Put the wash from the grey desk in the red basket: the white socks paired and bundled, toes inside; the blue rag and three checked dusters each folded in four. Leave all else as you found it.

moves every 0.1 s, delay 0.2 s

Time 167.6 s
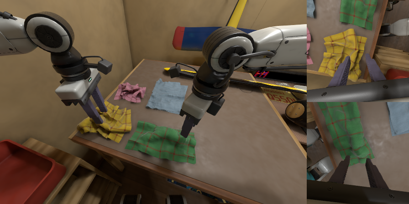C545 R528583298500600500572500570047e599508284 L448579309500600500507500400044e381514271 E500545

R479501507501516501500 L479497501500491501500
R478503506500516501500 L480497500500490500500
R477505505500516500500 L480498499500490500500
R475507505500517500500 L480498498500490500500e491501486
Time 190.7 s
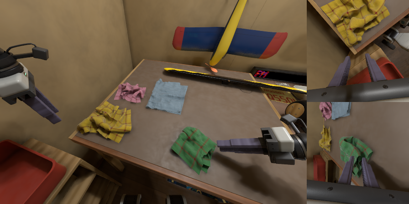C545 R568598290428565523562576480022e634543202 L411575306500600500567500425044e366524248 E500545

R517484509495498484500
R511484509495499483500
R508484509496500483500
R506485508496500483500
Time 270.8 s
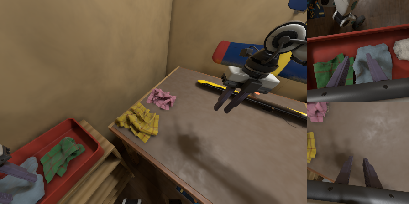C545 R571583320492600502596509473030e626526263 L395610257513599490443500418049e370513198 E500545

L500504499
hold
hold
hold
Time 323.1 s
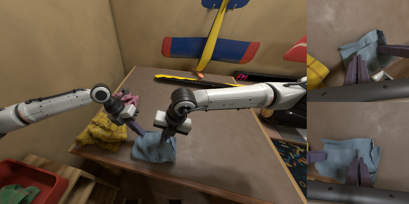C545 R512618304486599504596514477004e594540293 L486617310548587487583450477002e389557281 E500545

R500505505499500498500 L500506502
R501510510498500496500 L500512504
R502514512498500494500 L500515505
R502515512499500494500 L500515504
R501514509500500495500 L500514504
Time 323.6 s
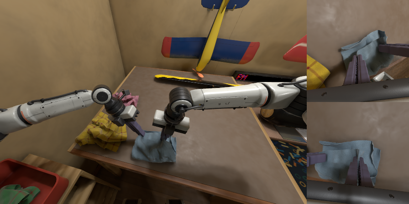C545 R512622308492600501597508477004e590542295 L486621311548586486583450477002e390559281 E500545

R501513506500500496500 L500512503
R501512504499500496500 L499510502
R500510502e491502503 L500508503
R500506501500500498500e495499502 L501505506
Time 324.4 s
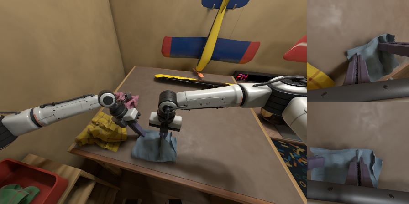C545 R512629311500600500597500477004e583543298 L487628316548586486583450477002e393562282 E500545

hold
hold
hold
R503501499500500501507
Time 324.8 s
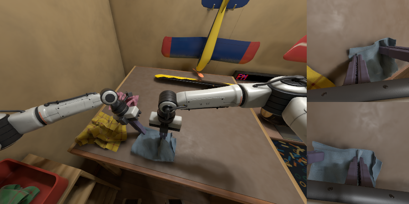C545 R512629311500600500597500477004e583543298 L487628318548586487583450477002e394562283 E500545

R506501498500500501519
R507501498
R507501498500500500525
R507500498
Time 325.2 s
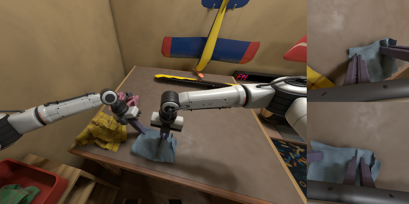C545 R514629311500600500597500477023e586543297 L487628318548586487583450477002e394562283 E500545

R507500499500500500511
R506500499
R505500499500500500512
R504500499
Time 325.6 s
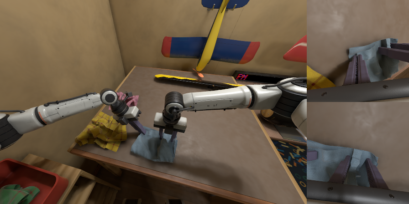C545 R517629310499600500597501477046e589543296 L487628318548586487583450477002e394562283 E500545

hold
R501501500
hold
hold
hold
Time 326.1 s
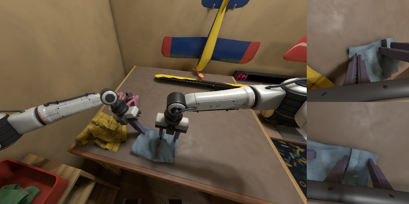C545 R518629310499600500597501477058e590543295 L487628318548586487583450477002e394562283 E500545

R506499500
R511499500
R513499499
R515499498
R516500497
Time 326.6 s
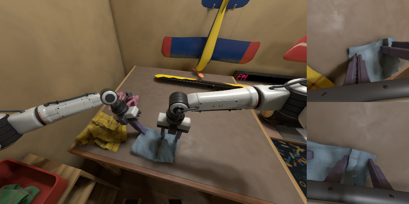C545 R522629309499600500597501477058e594542293 L487628318548586487583450477002e394562283 E500545

R518501497
R518501497
R516500497
R514500497
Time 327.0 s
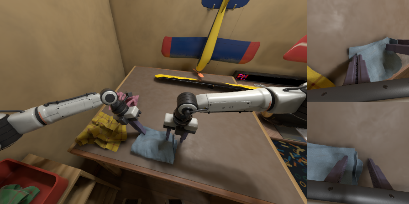C545 R529629308499600500597501477058e600542290 L487628318549586487583450477002e394562283 E500545

R511500498500500499500
R506500499
hold
hold
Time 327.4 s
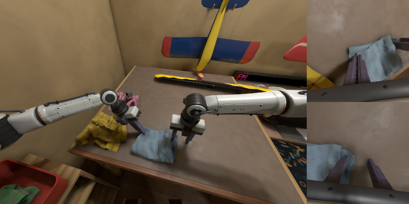C545 R534629307500600500597500477058e604542287 L487628318548586487583450477002e394562283 E500545

hold
R500498501 L499500500500500500510
R501496500499500500497 L499499500500500500513
R501496500 L498499500
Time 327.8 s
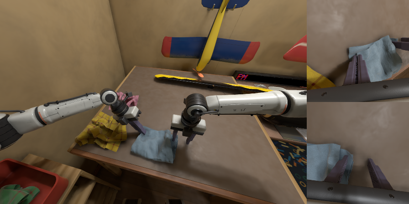C545 R534628307500600500597500477058e604541287 L487628318548586487583450477002e394562283 E500545

R501495500500500500495 L498497500500500500515
R504490500 L495492501e496493500
R507484500e506489496 L491486502
R509479500e508486494 L488482503e495495498
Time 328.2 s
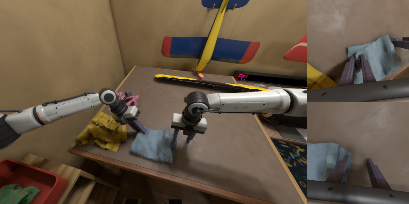C545 R535625307500600500597500477053e605540286 L485626318548586487583450477017e393560283 E500545

R510478500500500500496 L487480503500500500504e492490497
R510481501 L490483502
R510486503 L492485502501502501503
R510488504499500500500 L494486501501505502500
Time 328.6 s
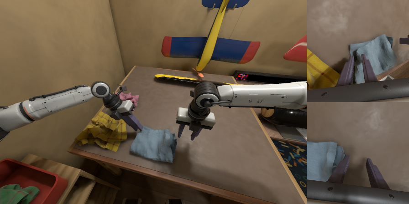C545 R540615307500600500597501477049e610534283 L480617319548587487583450477024e389556281 E500545

R510489505498500501497 L494487500502508503500
R510490507498500501500 L494488499503510504500
R511490508498500501500 L495488499504512504505
R511491508497500501500 L495488499505514505500
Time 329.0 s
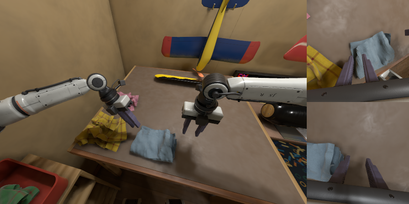C545 R545610310498600498597501477046e613533280 L477611319542589485582455464029e390553283 E500545

R511492508497500502500 L495489499506515505503
R510492509497500502500 L496490499506515504500
R510492509497500502497 L496490498506516504500
R509493509497500501500 L496490498507516504500
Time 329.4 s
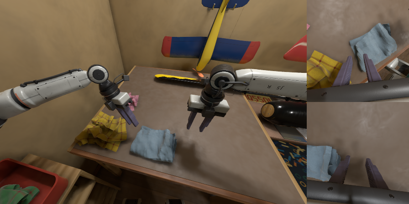C545 R549606314495600493597503477046e615532278 L475606319532593484574465442032e392549286 E500545

R509494508498500501495 L496491499507515503505
R508494508498500502500 L497492499506514502500
R508495507498500502500 L497493498506513502500e500492501
R507496506498500501500 L498494499505511501500e500491501
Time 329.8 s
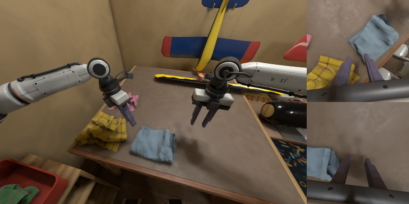C545 R553604317492599489597505477041e616532277 L474602318525596488559475424037e393546287 E500545

R505496504 L498495499503508501500e499495500
L498497499502504501500
R500499501500500500500 L500499500501501500503
hold
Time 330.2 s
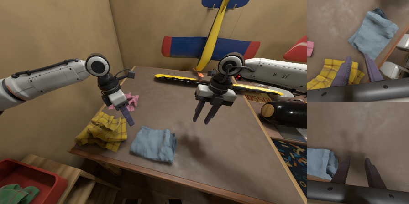C545 R555602319492599488597505477041e616531277 L473600318522597490551480417037e393544287 E500545

R500501500
hold
hold
hold
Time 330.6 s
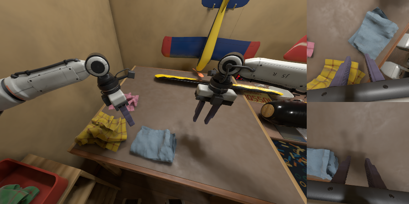C545 R555603319492599488597505477041e616532277 L473600318523597490552479417040e393544287 E500545

R502499500 L505502498500504501500
R505498500 L510504497501509502500
R507497500 L514505497502512503500
R508497500 L517505496503514503500
R508497500 L519506495504516504500
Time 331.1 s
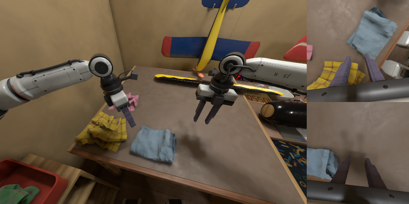C545 R556602319492599488597505477041e617531276 L476602317520597489544481412040e398544290 E500545

R509497500 L521508495504517504500
R510497500 L522508495504517503500
R511496501 L522509495504516503500
R511496501 L522509495504515503500
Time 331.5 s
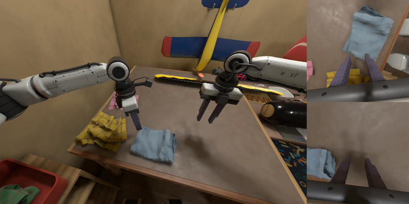C545 R561601319492599488597505477041e619531274 L486605315511599491519489402040e408544296 E500545

R511496500500500500497 L521510495504515503500
R511496500501500500500 L520513495504514502500
R512496501503499499500 L519516495503512502500
R513495501505499498500 L519519495503511502500
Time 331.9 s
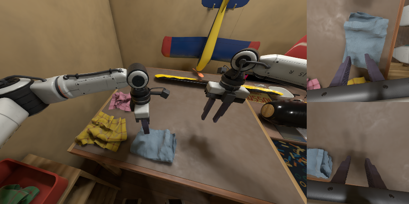C545 R566599319491599488597506477041e621531271 L495610312505600495496495400040e419545299 E500545

R514495502507499498500 L520521496503511502500e523504504
R513496502507498499500 L517519497503509502500
R510497501506498499500 L513515497503507501500
R505498500504499499500 L507509498
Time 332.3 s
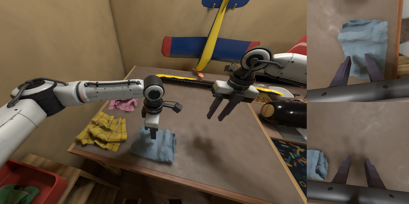C545 R571597320494600496598505479038e625531265 L503618311501600498482498402040e429548301 E500545

R501499500501500499497 L502503499500501500500
L500500500
R500501500500500500500
hold
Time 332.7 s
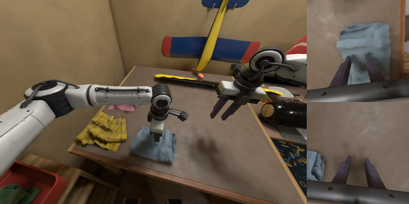C545 R573596320495600501598505481038e626531263 L505621310500600500477500403040e431549301 E500545

hold
hold
L499508501500500500497
L498516501
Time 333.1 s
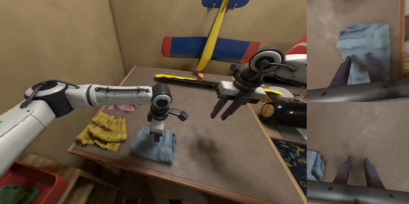C545 R573596320495600501598505481035e626531263 L505621310500600500477500403040e431549301 E500545

L499517501
L500514501
L500512500
L500509500500500500491
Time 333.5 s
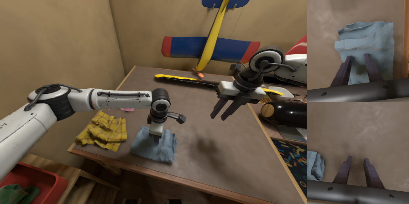C545 R573596320495600501598505481035e626531263 L505628310500600500477500403037e431552300 E500545

L500505499
L499504498500500500490
L499504498
L499504498500500500490
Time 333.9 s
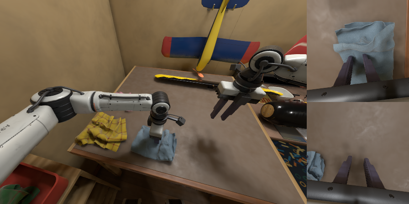C545 R573596320495600501598505481035e626531263 L505629310500600500477500403019e431553300 E500545

hold
L499504498500500500494
L499504498500500500494
hold
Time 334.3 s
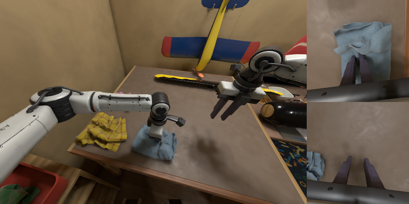C545 R573596320495600501598505481035e626531263 L505629309500600500477500403006e431553300 E500545

L498505498
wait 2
L498498496497500501500
L498491495495500501500
L499484495495500501490
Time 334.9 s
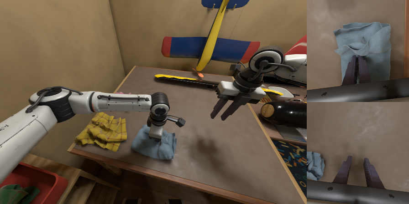C545 R573596320495600501598505481035e626531263 L505629309500600500477500403006e430553300 E500545

L499478494494500502500
L499474495495500502500
L498474496497500501500
L497472496
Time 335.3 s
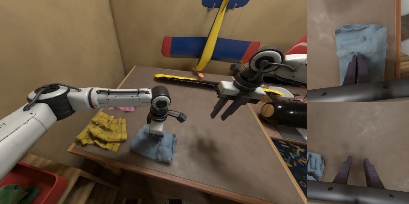C545 R573596320495600501598505481035e626531263 L504621307498600492477491403004e431550301 E500545

R500500500 L495470497499499500500e494483501
L492468499e493481501
L491468500500498500500e491483500
L489468500e491483500
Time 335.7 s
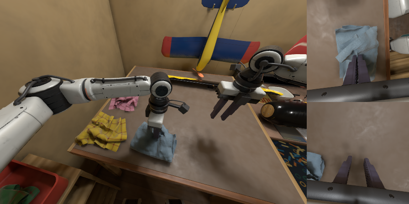C545 R573597320495600501598505481035e626531263 L502609305498599490478490403003e429543301 E500545

Re500497499 L487468501500498500500
L485469504500498501500
L483469508501498500500
L480471512504498500500
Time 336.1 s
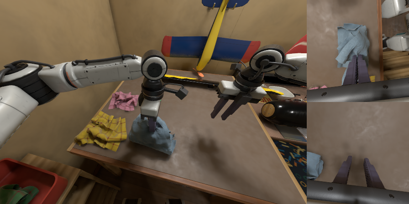C545 R573596320495600501598505481035e626529263 L497593306499600491481491402003e424534301 E500545

L478472515505497499500e479474492
L480475514505497499500e479475491
L483480512505498500500e485485493
L490490507
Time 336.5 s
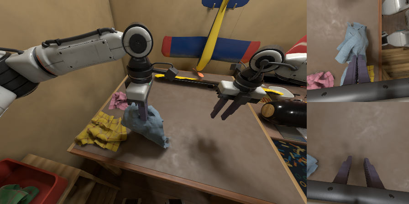C545 R573596320495600501598505481035e626529263 L488581311500600497484497401003e415526298 E500545

L497497502
hold
hold
hold
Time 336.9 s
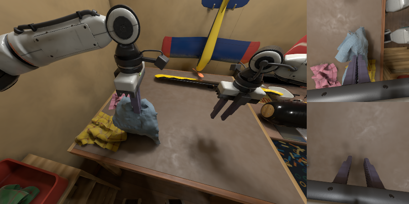C545 R573597320495600501598505481035e626529263 L484577314500600500485500401003e413524297 E500545

hold
hold
hold
hold
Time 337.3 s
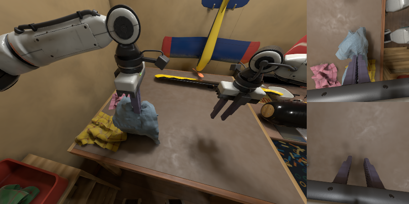C545 R573597320495600501598505481035e626529263 L485577314500600500485500401003e413524297 E500545

L502500501
L510500507502501499500
L520501514504502499500
L528501520506503499500
L533501524508504499500
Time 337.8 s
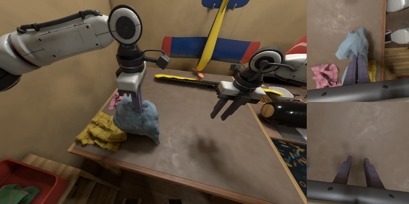C545 R573596320495600501598505481035e626529263 L488577316500600502484502401003e417524298 E500545

L533500526508504498500
L531501525508504498500
L525503523508502498500
L519505521508501498500
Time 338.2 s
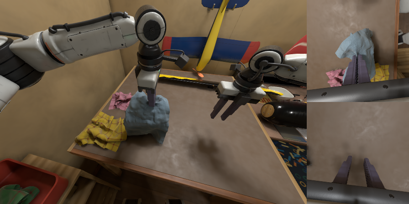C545 R573597320495600501598505481035e626529263 L503577327502599513478513403003e430523301 E500545

L515509519508501498500e509501501
L512514517507500498500e505505501
L508517513505500498500e502506501
L505518507503500499500e500508501
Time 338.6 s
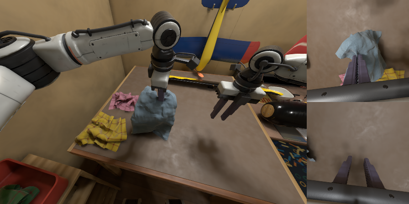C545 R573596320495600501598505481035e626529263 L511581336505597524478524406003e435525301 E500545

L501517497
L498517487
L495518480499500500500
L494518476498500500500
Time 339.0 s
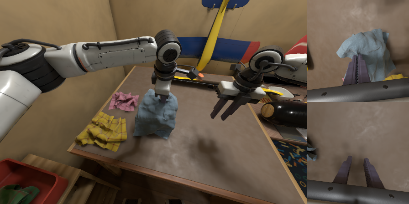C545 R573597320495600501598505481035e626529263 L511589335506596526478527406003e434528302 E500545

L493517475497500500500
L494516475497500501500
L494515475496500501500
L494514475495500501500
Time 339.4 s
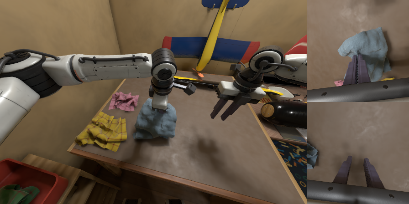C545 R573597320495600501598505481035e626529263 L509597324506597523478524406003e430532302 E500545

L494514476494500502500
L494514476493500502500e500505500
L495513477493500502500
L495513479493500502500
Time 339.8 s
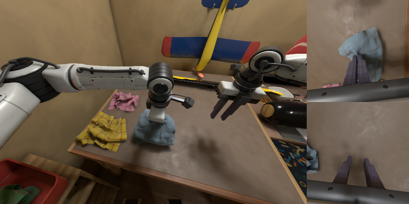C545 R573597320495600501598505481035e626529263 L506603315504599516477517404003e429536302 E500545

L495514480493500501500
L496514481493500501500
L496513484494500502500
L497511487495500502500
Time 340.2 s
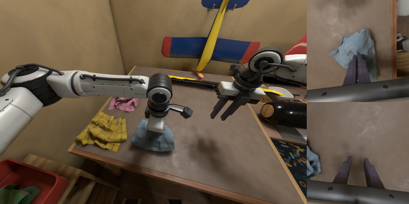C545 R573597320495600501598505481035e626529263 L504610304501600505477505403003e428540302 E500545

L499506493
hold
L500500500
hold
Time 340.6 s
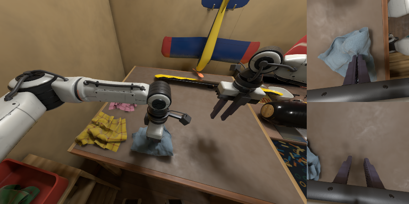C545 R573597320495600501598505481035e626529263 L503613301500600500477500403003e428542301 E500545

hold
R489505499500501503493 L500500500499500499500
R477510497501501506486 L500499500499500497500
R468515495502501508500 L499499500499500496500
R463517494502502509478 L499499500499500496500
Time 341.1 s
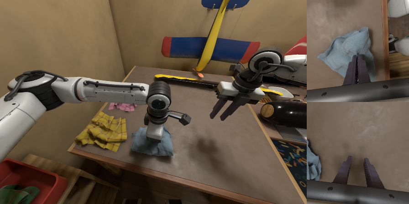C545 R570598319492600501598508480035e626531264 L503613301501600499477500403003e427542301 E500545

R461518494502502510500 L499500500499500496500
R461518494502501510496 L499500500499500496500
R464518494502501508500 L499499500499500496500
R468516494502501507500 L500499500499500496500
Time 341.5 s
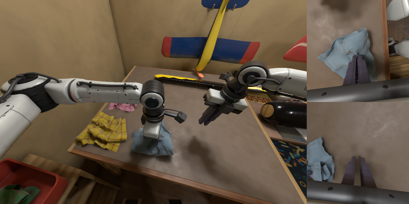C545 R551607317477597505595524478008e625535266 L503612301508600498477500403003e422544300 E500545

R472516493502500506500 L499499500499500496500
R474516492501499505500 L499499500499500495500
R475515493501500504500 L500499500499500495500
R476514493501500504492 L500500500499500496500
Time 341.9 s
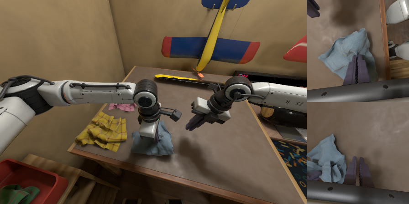C545 R538614314469595507592532478008e622539269 L502612301515599497477500403003e417545299 E500545

R481512494501500504500 L499500500499500497500
R486509496 L499499500499500498500
R492505498500500501500
hold
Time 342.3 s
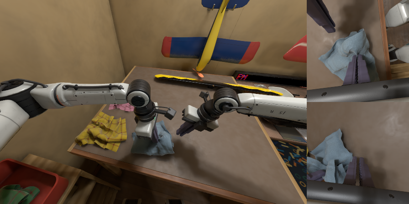C545 R529620311464593509590537479000e620543273 L502612301520598495477500403003e414547298 E500545

hold
hold
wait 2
R499504498502500506500
R497508495503500513500 L500500500500500499500
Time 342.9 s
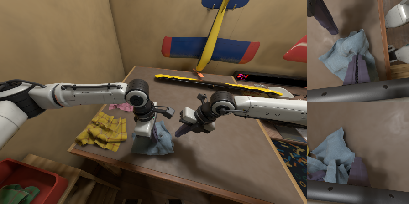C545 R529620311464593508590537479000e619543273 L502612301520598495477500403003e414547298 E500545

R496510493503500516500
R495510494503500516500 L500500500500500500500
R494508497503500512500
R493506499502500506500
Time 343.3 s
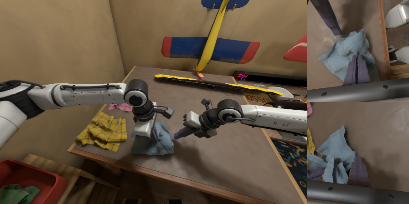C545 R527623309447584512582554481000e626548263 L502612301521598495477500403003e413547297 E500545

R489505500e496502507
R486504502e492500514
R488504503e493501512
R491504501e495504507
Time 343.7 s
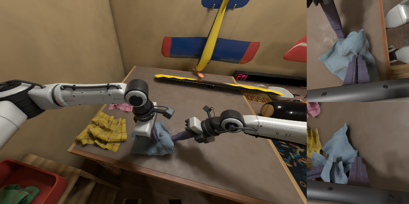C545 R523626309440579514577561482000e625549264 L502612301520598495477500403003e414547298 E500545

R495505500
R498506501
R501505504
R503502507
